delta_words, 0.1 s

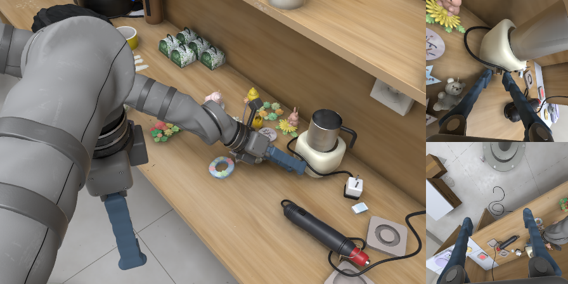R -118 463 277, 0 100 0, -28 0 96, 124. L 203 738 578, 83 56 -3, 40 -63 -67, 28. Camera 767, 1 75 66, 100 -1 0

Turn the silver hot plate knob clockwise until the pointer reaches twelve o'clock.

R right 0 L down 1 tipaway 0 close 19
